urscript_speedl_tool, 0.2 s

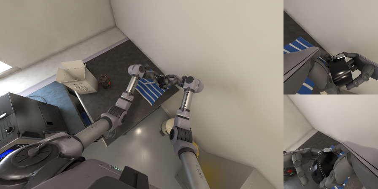R 186 657 362, -84 54 -1, 21 33 92, 84, tips 15 -2 124, 25 97 125, 5 97 125, -12 43 56, -28 40 51. L 139 662 373, 76 36 -54, -32 -52 -79, 96, tips 15 13 123, 26 -106 124, 5 -106 125, -16 -107 122, -40 -102 103. Base. Head 21 69. Camera 909, 0 93 36, 100 0 0

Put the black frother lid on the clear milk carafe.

speedl(in_tool([0.000, 0.000, 0.000, 0.00, 0.00, 0.00]), a=5) # right
rq_move(71) # right
set_thumb([0.000, 0.000, 0.000]) # right
set_index([0.000, 0.000, 0.000]) # right
set_middle([0.000, 0.000, 0.000]) # right
set_ring([0.000, 0.000, 0.000]) # right
set_little([0.000, 0.000, 0.000]) # right
speedl(in_tool([-0.002, 0.001, -0.090, 0.00, 0.00, 0.00]), a=5) # left
rq_move(0) # left
set_thumb([0.000, 0.000, 0.000]) # left
set_index([0.000, 0.000, 0.000]) # left
set_middle([0.000, 0.000, 0.000]) # left
set_ring([0.000, 0.000, 0.000]) # left
set_little([0.000, 0.000, 0.000]) # left
set_base([0.000, 0.000, 0.00])
set_head([0.00, 0.00])
